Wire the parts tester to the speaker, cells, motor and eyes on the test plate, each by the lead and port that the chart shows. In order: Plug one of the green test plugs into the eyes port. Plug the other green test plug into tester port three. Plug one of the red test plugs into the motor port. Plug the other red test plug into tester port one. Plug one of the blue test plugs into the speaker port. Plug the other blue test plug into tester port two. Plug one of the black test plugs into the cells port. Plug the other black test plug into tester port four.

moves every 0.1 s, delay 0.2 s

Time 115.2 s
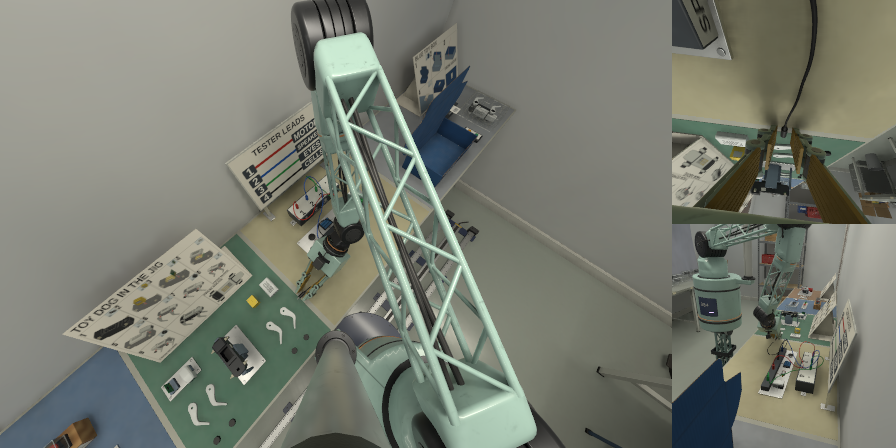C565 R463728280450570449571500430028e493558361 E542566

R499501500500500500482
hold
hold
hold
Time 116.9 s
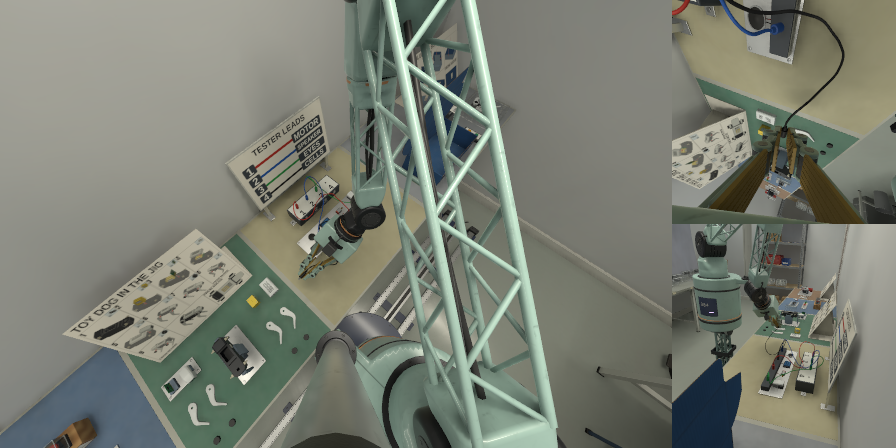C565 R469697296441575469573533440011e514518350 E542566

R508483534518495505500
R507485534518494504500
R508486535518495503500
R508488535519495502500
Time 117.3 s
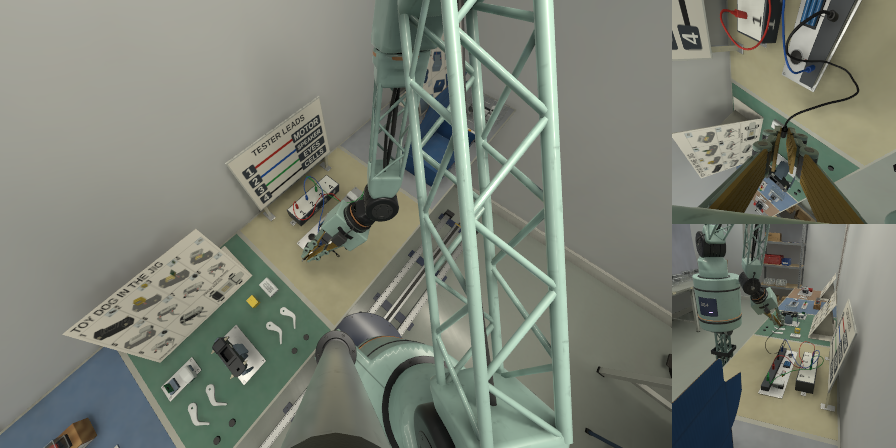C565 R472689310437576483574552457011e523508346 E542566

R508489535519495501500
R508491536519494501500
R508493537518494500500
R508495537518494499500
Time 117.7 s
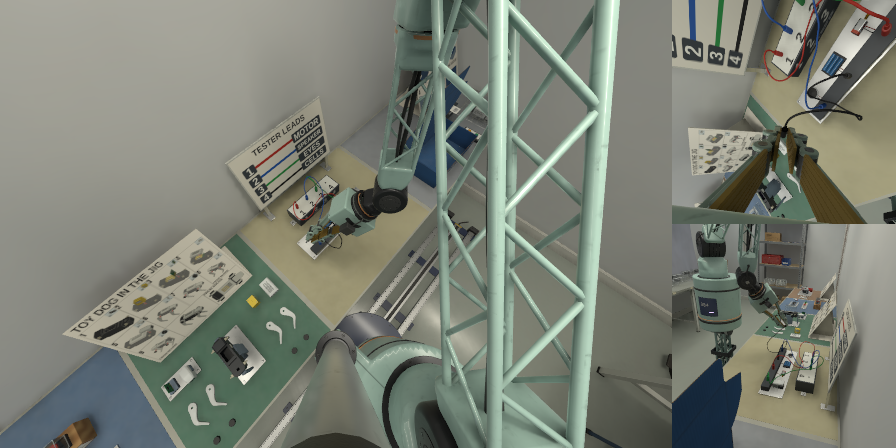C565 R476684325436577498575562479011e529502342 E542566

R508497537518494498500
R509499537519494498500
R509500537519494497500
R509501537518493496500
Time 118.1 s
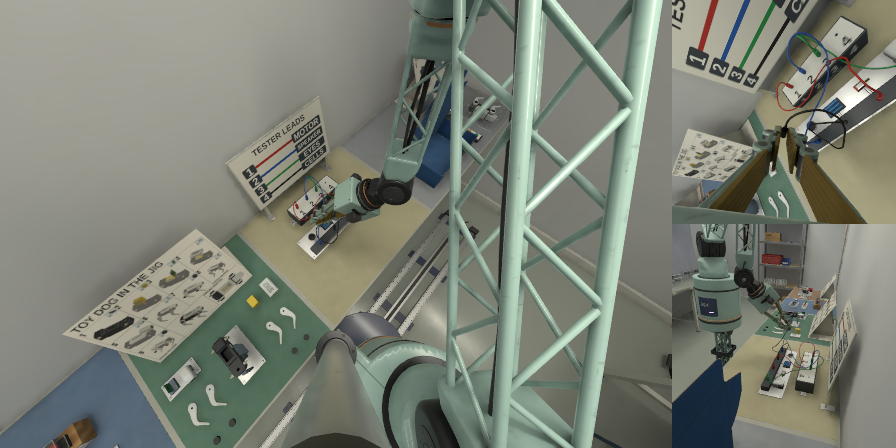C565 R480682340437577511577563503011e533500342 E542566

R508502537518493495500
R508503537518494495500
R508503537517494495500
R509503537517493494500
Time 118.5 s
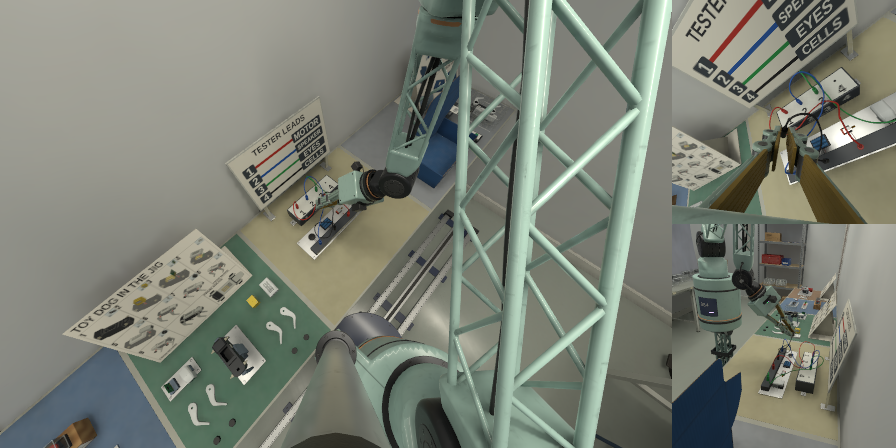C565 R484683356439576523579555528011e535501343 E542566

R509503536517493493500
R507505536517494492500
R506506536517494492500
R505510536516493491500
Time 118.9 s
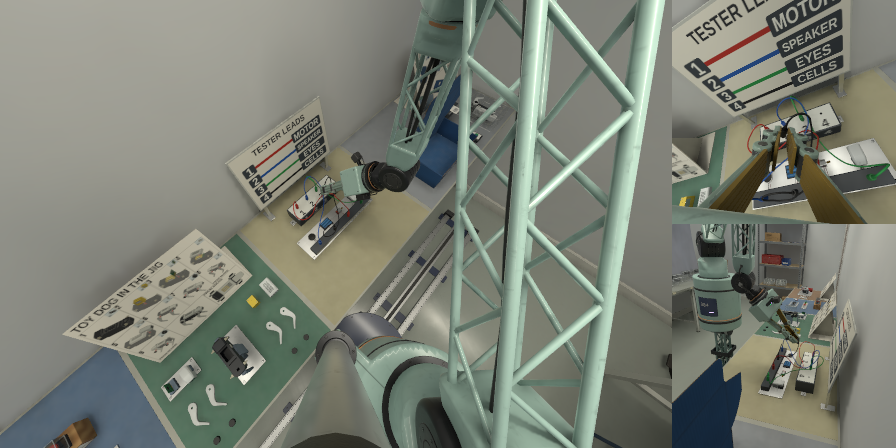C565 R488684372442574534578539549011e536504344 E542566

R504515535516492491500
R501522533515492491500
R498527530514493491500
R495532524511494492500
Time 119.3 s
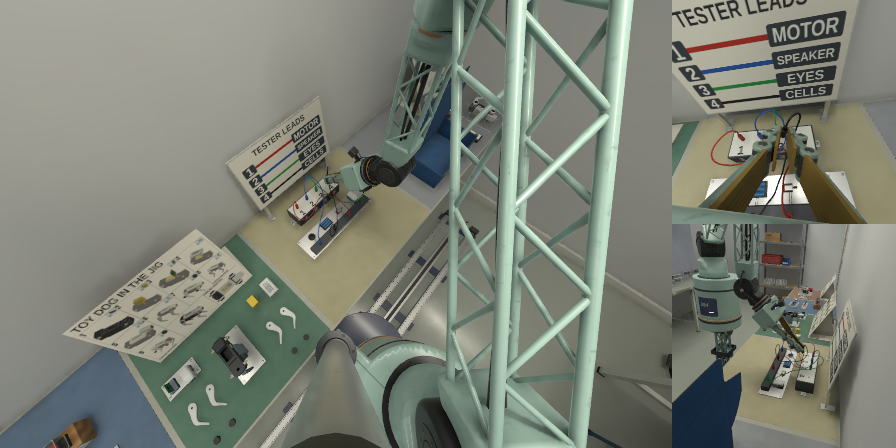C565 R490689387446572543574517565011e536511349 E542566

R493533517507496494500
R493526510504498497500
R495518505502499498500
R497510501
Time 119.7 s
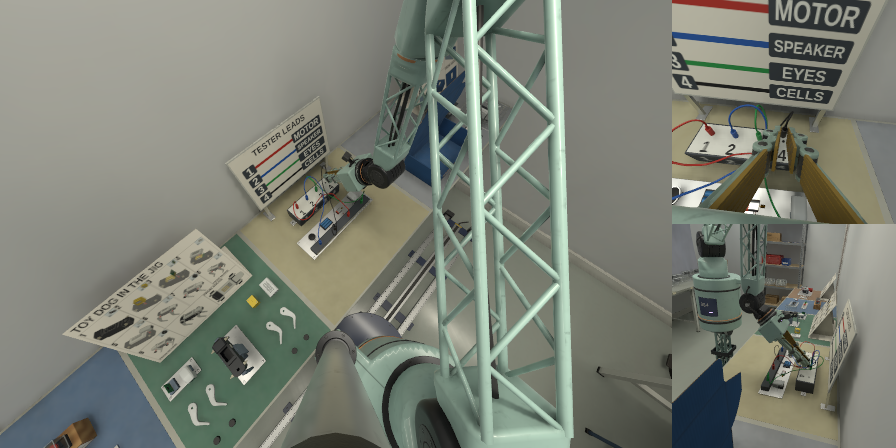C566 R488702396448572547568501573011e532524356 E542566

hold
hold
hold
hold
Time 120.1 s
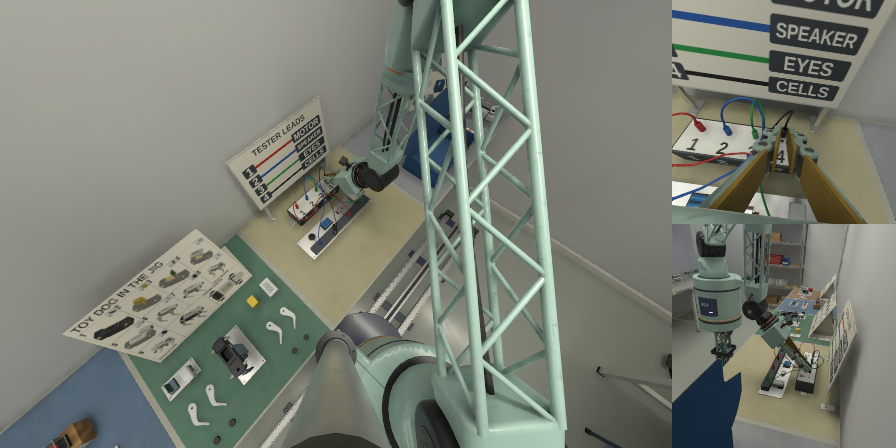C565 R487705397449572548568500573011e530527357 E542566

R499507500501500499500
R499512500502500498500
R499513501502501498500
R500509500
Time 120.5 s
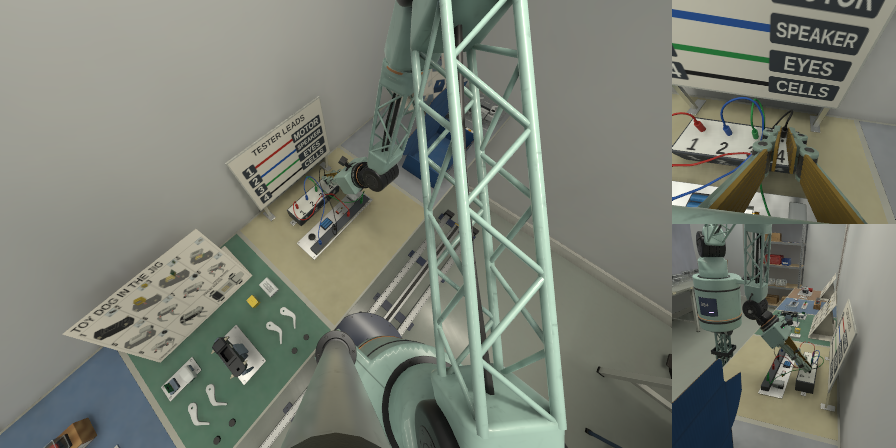C565 R487707397450572548568499574012e529529358 E542566

R501507500
R500507500
R500505500
R500504500
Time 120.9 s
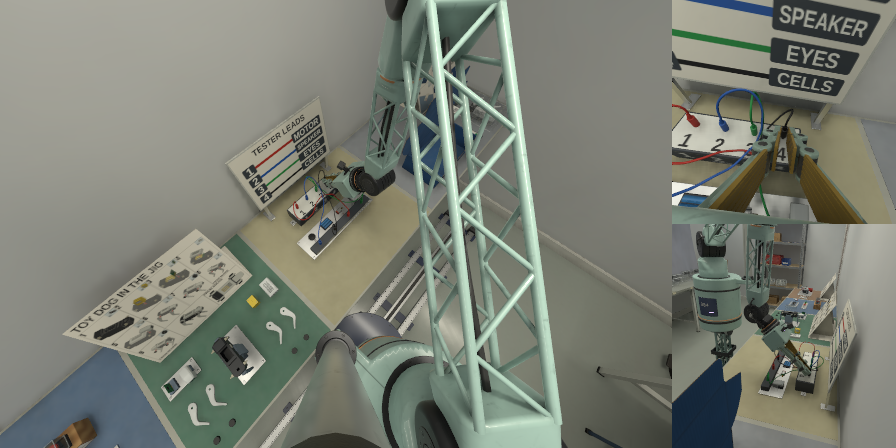C565 R487711397451572549568497573012e528532359 E542566

hold
hold
R500506500
R500508500
R500509500
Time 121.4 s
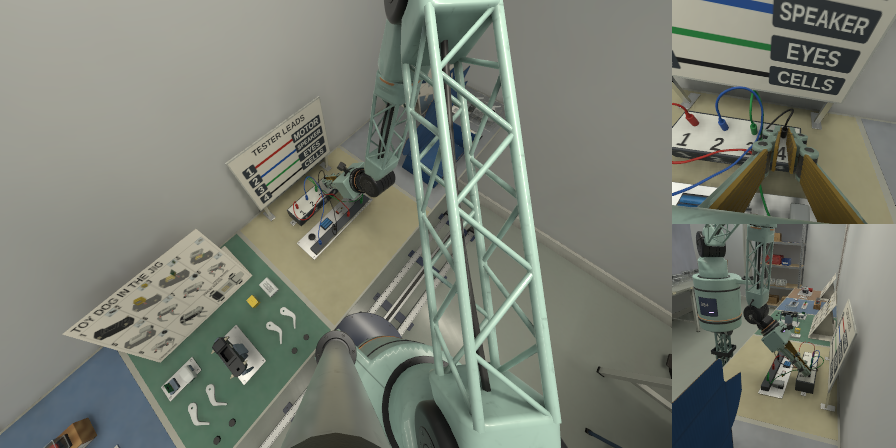C565 R487711397451571550568497573011e528533360 E542566

R500509500
R500507500
hold
hold
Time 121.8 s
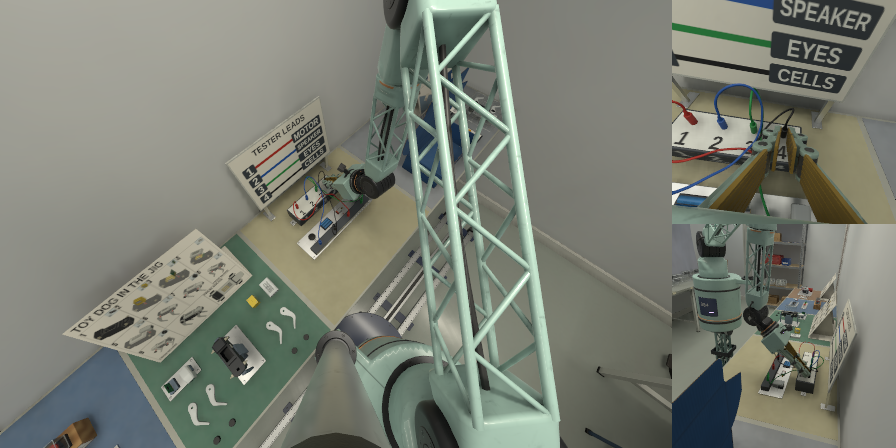C565 R487713397450571550568496573011e528535361 E542566

R500502500
R500500500
R500499500
hold
hold
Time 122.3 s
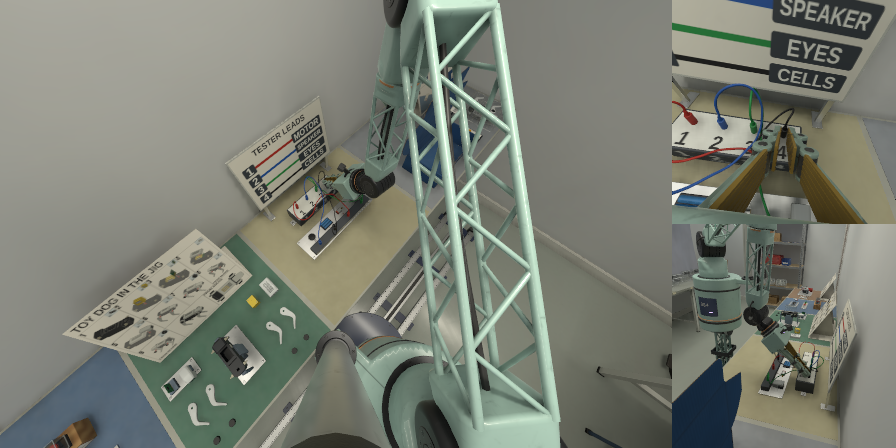C565 R487712397451572549568497573011e528533360 E542566

R500501500
R500502500500500500516
hold
hold
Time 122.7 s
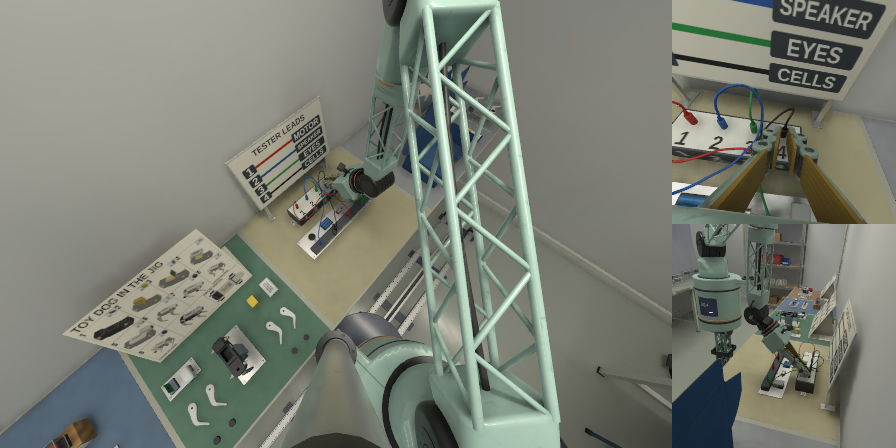C565 R487712397451572549568497573011e528534360 E542566

hold
R500500500
hold
hold
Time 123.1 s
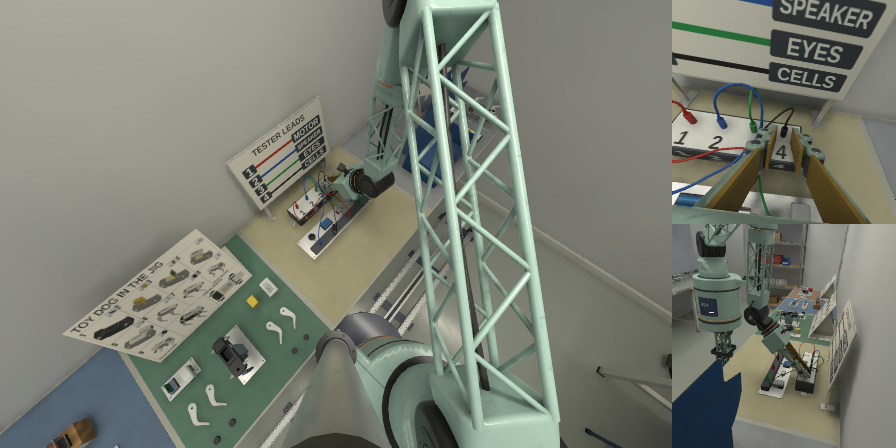C565 R487713397451572549568497573028e528534360 E542566

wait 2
R507489493
R515478485
R522468479
R523465477
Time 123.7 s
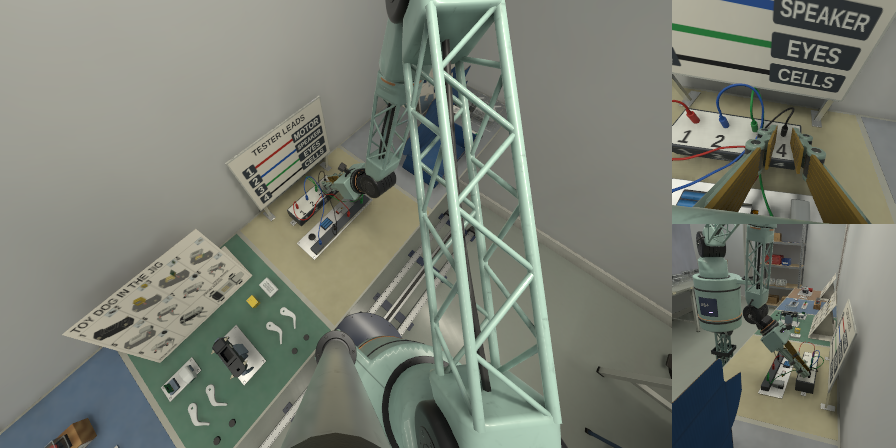C565 R490708394451572550569496573028e531530358 E542566

R522462478
R519457481
R512454490
R506451497499499501540
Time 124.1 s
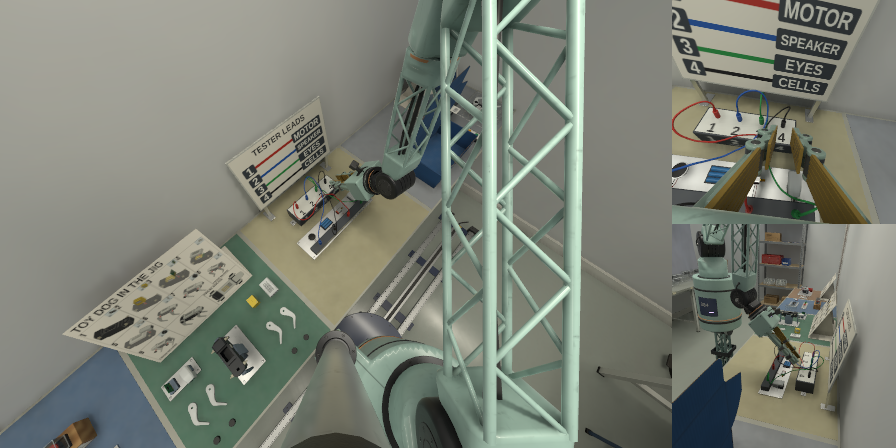C565 R499692385452572550569496572028e540513350 E542566

R505450503499499501540
R507452508499499500540
R509459511499499500540
R509467511500499500540
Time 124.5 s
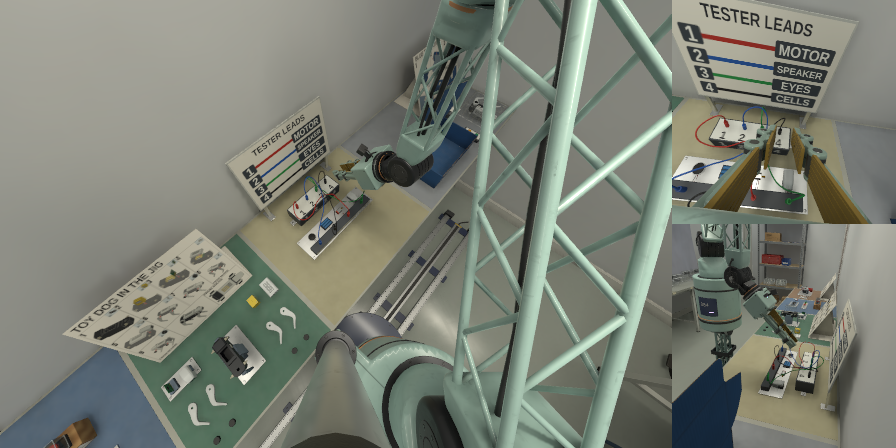C565 R502671385451572550569496573044e543493336 E542566

R507478509500499501532
R505485506500500501500
R503492503
hold
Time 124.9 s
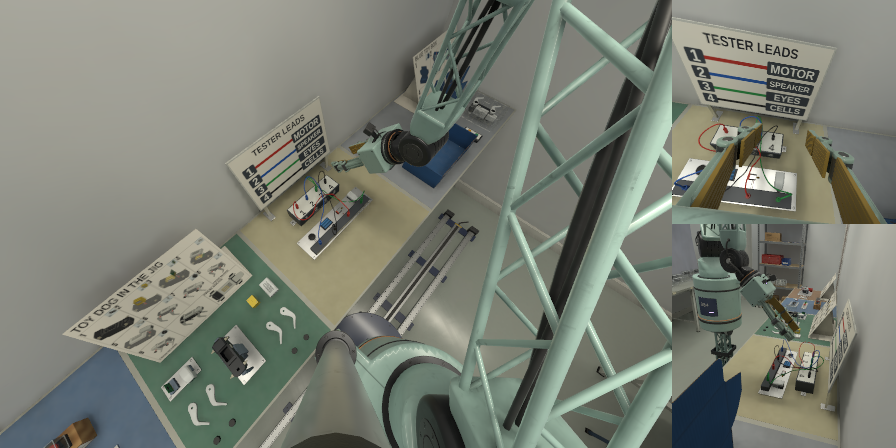C565 R505661389451572549568497573090e546483328 E542566

hold
hold
hold
hold
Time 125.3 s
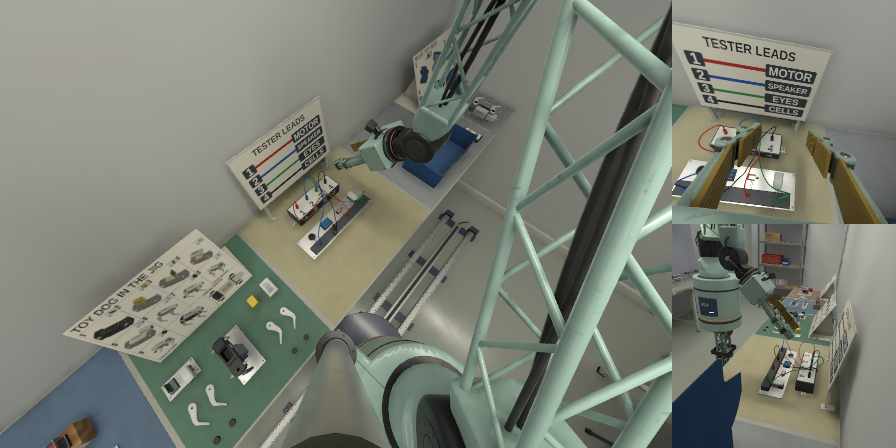C565 R505660389451572549568497573090e546483327 E542566

hold
hold
hold
hold
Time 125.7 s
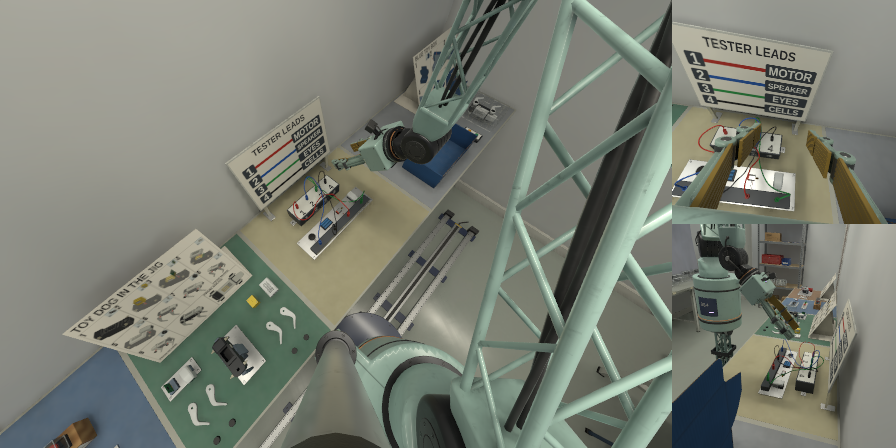C565 R505660389451572549568497573090e546483327 E542566

hold
hold
hold
hold
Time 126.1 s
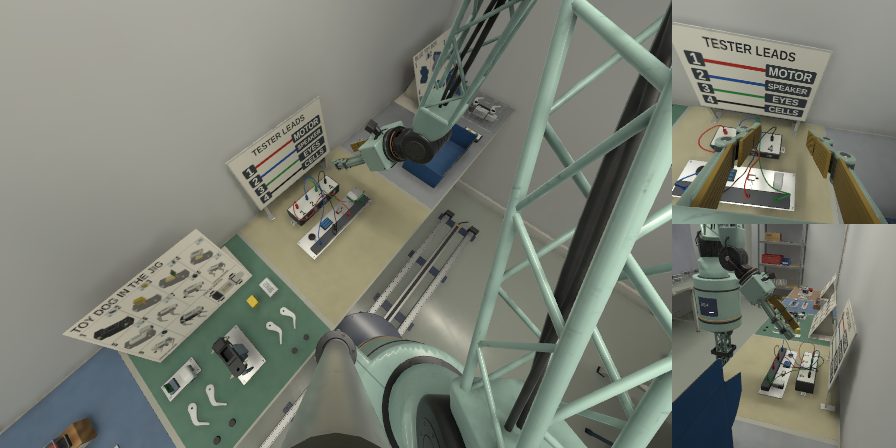C565 R505660389451572549568497573090e546483327 E542566

done
